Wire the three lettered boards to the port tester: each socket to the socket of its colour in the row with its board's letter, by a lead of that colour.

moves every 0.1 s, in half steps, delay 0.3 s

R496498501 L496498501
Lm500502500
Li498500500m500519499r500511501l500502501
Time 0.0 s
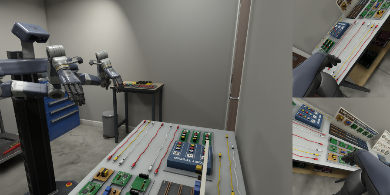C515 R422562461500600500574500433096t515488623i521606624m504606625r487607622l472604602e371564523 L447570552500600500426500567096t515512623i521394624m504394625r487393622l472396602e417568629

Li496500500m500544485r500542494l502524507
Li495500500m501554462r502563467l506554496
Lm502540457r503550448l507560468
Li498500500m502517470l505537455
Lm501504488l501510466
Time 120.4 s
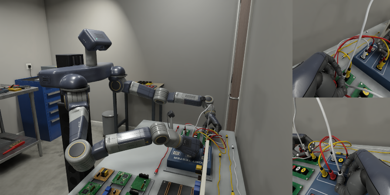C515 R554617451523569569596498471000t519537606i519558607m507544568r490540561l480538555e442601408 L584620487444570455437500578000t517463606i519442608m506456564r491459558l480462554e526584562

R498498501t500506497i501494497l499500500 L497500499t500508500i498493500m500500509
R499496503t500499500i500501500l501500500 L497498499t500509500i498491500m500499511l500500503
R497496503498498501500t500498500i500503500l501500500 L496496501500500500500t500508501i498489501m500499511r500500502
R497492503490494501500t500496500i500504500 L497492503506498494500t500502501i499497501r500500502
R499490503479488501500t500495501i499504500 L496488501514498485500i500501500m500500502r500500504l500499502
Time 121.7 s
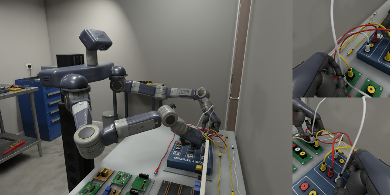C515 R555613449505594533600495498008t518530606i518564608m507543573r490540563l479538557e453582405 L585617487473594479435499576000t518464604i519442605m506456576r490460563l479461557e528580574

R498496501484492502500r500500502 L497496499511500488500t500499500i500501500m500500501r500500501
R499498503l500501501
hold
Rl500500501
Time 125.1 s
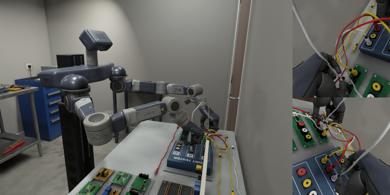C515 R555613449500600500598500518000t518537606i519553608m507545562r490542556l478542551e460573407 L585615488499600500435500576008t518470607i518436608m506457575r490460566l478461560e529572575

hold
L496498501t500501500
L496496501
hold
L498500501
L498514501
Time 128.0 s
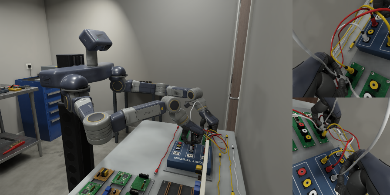C515 R555612449501600500598499518000t518538606i519553609m507545562r490543556l478542551e459572407 L585620488499600500435500576000t518465606i518443608m506457571r490460563l479461557e528575575

Lt501487492i503516491m500500497r500499497l500500498
Lt502484490i504518488m500500497r500499497l500499498
Lt502481488i504520486m500500497
Lt503478486i505523484m500499498r499499499l500499499
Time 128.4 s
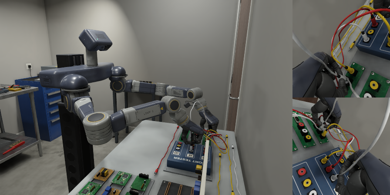C515 R555612449501600500598499518000t518538606i519553609m507545562r490543556l478542551e459572407 L585620487500600500435500576000t518464606i518443609m507457567r490460559l479460554e528575575

Ll502503503
Ll502503503
hold
Lt503478485
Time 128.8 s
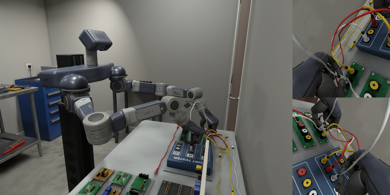C515 R555612449501600500598499518000t518538606i519553609m507545562r490543556l478542551e459572407 L585620487500600500435500576000t518465606i519444609m507456563r490459557l479459552e528575575

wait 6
L497494503
L497484503
L497470503
L496460501
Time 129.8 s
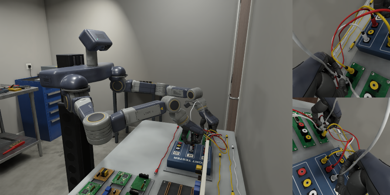C515 R555612449501600500598499518000t518538606i519553609m507545562r490543556l478542551e459572407 L585620487500600500435500576000t518465607i519444609m507456563r490458557l480462554e528575575

L496470501
Ri501494496
hold
Rt500504498 L498498501
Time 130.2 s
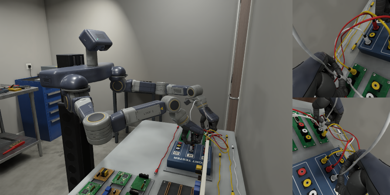C515 R555612449501600500598499518000t518538606i519553609m507545562r490543556l478542551e459572407 L585615488500600500435500576000t518465607i519444609m507456563r490458557l480462554e529573575

hold
hold
hold
hold
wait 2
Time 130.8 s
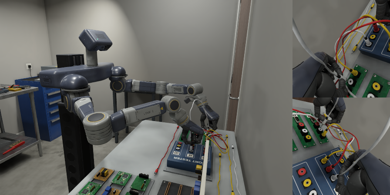C515 R554612449501600500598499518000t518538606i519553609m507545562r490543556l478542551e459572407 L585614488499600500435500576000t518465607i519444609m507456563r490458557l480462554e529573575

hold
hold
hold
hold
hold
hold
hold
Ri501493496
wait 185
L497502503492500490500
L497506503488500483500
L495512504490500489500
L496518501e498510505
L496518501
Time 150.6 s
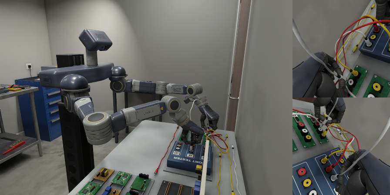C515 R555612449501600500598499518000t517538606i519553609m507545562r490543556l478542551e459572407 L585614488502600498435503576000t518465607i519444610m507456563r490458557l480462554e528574577

L498512501
L496506501
hold
hold
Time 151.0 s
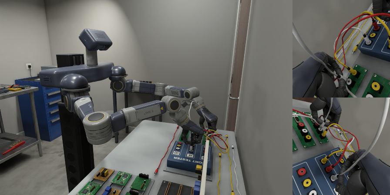C515 R555612449501600500598499518000t517538606i519553609m507545562r490543556l478542551e459572407 L585617488507600493436510576000t518465607i519444610m507456563r490458557l480462554e527577580

hold
L498506501
L498514501
L496518501
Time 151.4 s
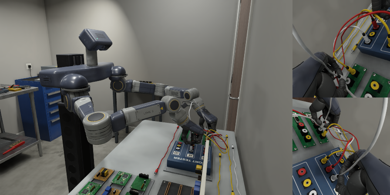C515 R555612449501600500598499518000t517538606i519553609m507545562r490543556l478542551e459572407 L585618488507600493436510576000t518465607i519444610m507456563r490458557l480462554e527577580

L498520501
L498524501
L497526499
hold
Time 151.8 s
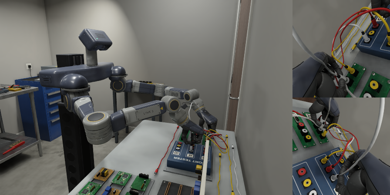C515 R554612449501600500598499518000t517538606i519553609m507545562r490543556l478542551e459572407 L585620488507600493436510576000t518465606i519444610m507456563r490458557l480462554e527578580

L496520501
Rt501504498
hold
Lt500495498i502510492m500501508r500502507l500499505
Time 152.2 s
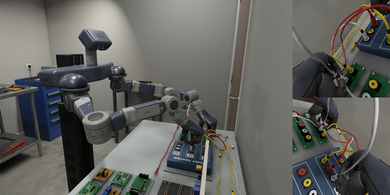C515 R554612449501600500598499518000t517538606i519554609m507545562r490543556l478542551e460572407 L585621488508599493436511576000t518465606i519444609m507456563r490458557l480462554e527579580

L498510501t500506501i499490498r500502509
L498498501t500506501i499489498r500501509l500499504
Lt500507502i499488499r500500507
L496496501i500497501m500500502r500500507
L498488501503500503500t500502500i500502501m500500503r500499507
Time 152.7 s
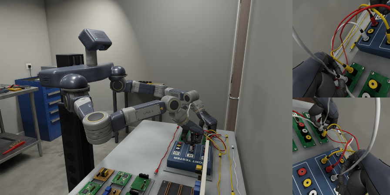C515 R554612449501600500598499518000t517538606i519554609m507545562r490543556l478542551e460572407 L585622488507600494436510576004t518468606i518440607m507457570r490460562l479462558e527579580

L498478501507500508500t500500499r500498507
L497470499510500511500t500499499i500502500
L497468499510500509500t500498500i500501500r500500502
L496478501506500506500t500498500r500501497
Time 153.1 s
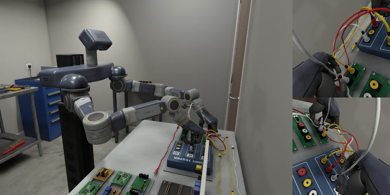C515 R554612449501600500598499518000t517538606i519554609m507545562r490543556l478542551e459572407 L585619488505600496435506576011t517472607i518435608m507457574r490460570l479461559e528577578

Lt500498500r500502496e502486493
hold
Lr500500498
L498498501
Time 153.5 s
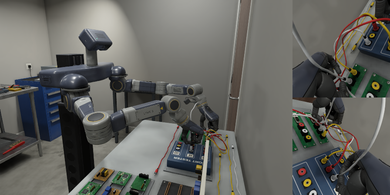C515 R554612449501600500598499518000t517538606i519553609m507545562r490543556l478542551e459572407 L585615488499600501435499576009t518471606i518436608m507457574r490460570l479461559e529573574

hold
R496494499t500503498i501494496m500500501r500500501l500500501 L499494503t500501500r500499499
R494488496t500498500i500501498m500499505r500498503l501499503 L499488509
R492478488t500493500i499508498m499499509r500499505l501498507 L500478517
R487466481498502501500t500491502i499511499m499499507r500498505l500498504 L500468523499498498500
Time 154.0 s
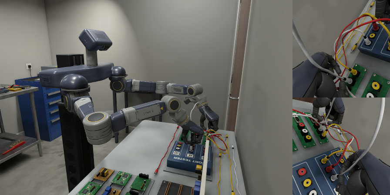C515 R554612449501600500598499518000t517538606i519554609m507545562r490543556l478542551e459572407 L585615488499600501435499576008t517470606i518436608m507457574r490460567l479461559e529572575

R476456473494504500500t500493501 L494458536503496497500
R464448464490506501500t500497499m500500502r500500502l500500502 L486450556509494495500
R452450460484510502500m500500502r500500502e468456482 L473450569515490488500i500499500
R438460462475516502500m500500502r500500502e464448483 L456460575521484486500
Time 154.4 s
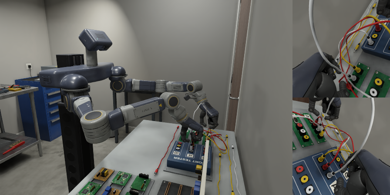C515 R552607446500600499599500517007t517531607i518562608m506543571r490541562l478540556e458570406 L585609492500600501434499575009t517470606i518436608m507457574r490460567l479461559e529570577

R434476468471518502500m500500502r500500502l500500502e466452487 L446476574524482483500
R438492473470518504500r500500502 L444490570524482483500
R443502476470520504500 L448500563524482485500e486462532
R446512479469520502500 L452510557526480484500
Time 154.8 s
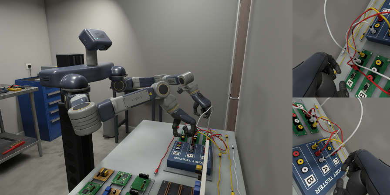C515 R541598437499599484600502507010t517530606i518565608m506543573r490541564l478540558e451561402 L578600507508599514427497569009t517470606i518435608m507457574r490460567l479461559e527563589

R449520482469518502500 L455516552526480483500
R451524481470520504500 L456520549526480483500
R454530482470520504500 L458526549526480483500
R454536484470518504500 L457532547526482484500e504486482
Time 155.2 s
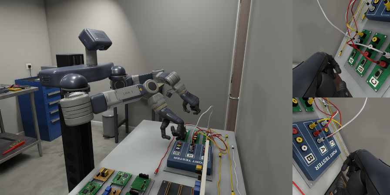C515 R529599431493593463600504492010t517530606i518565608m506543574r490541566l478539559e445553401 L568600521518593534418495557009t517470606i518435608m507457574r490460567l479461559e523555597

R457548486470518504500 L459544546524482485500e507494476
R459562485469518502500e539510516 L460558544524482483500
R466568487475514502500e536520513 L468564535519486487500
R478560493486510503500e529528509 L479558520513492493500
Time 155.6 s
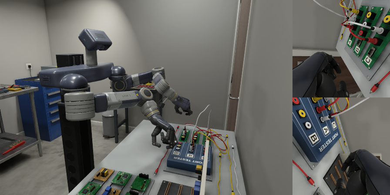C515 R518606426484582445597503477010t517530606i518565608m506543574r490541566l478540559e447551402 L559607533523582553410497544009t517470606i518435608m507457574r490460567l479461559e523552596

R487548498494506502500e519528506 L489546512508494497500
R494534500496502501500 L496534506
R496520501 L496520501
hold
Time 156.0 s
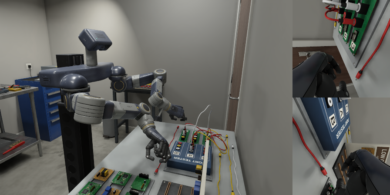C515 R512619423477573435594501467010t517530606i518565608m506543574r490541566l478540559e454554405 L554619539524573564406500535009t517470606i518435608m507457574r490460567l479461559e526555590

L498500501
hold
hold
R494514502 L492514503
R491528503501500497500 L489528504
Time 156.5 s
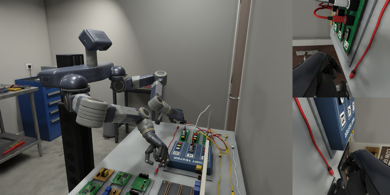C515 R512623423477572434594501467010t517530606i518565608m506543574r490541566l478540559e456558405 L553623540524572565406500534009t517470606i518435608m507457574r490460567l479461559e526559589

R493528505 L491528503499498498500
R494520502 L494520502
R487512505 L487512505
R479506507500502500500 L479506507
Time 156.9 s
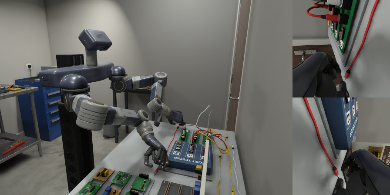C515 R511627423477572435594500467010t517530606i518565608m506543574r490541566l478540559e456560405 L552627540524572565406500534009t517470606i518435608m507457574r490460567l479461559e527561589

R480506509 L479508507
R486510507e505502502 L485510505
L492508503i500501500
L496502501
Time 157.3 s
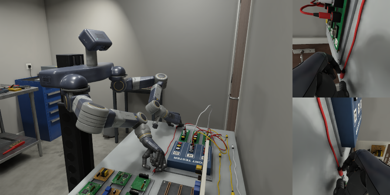C515 R508630424477572435594500466010t517530606i518565608m506543574r490541566l478540559e456562405 L549630541524572565406501533009t517470606i518435608m507457574r490460567l479461559e527563588

Ri500499500
hold
hold
R496502501t500504501i500495500 L500502500t500496500i500504500
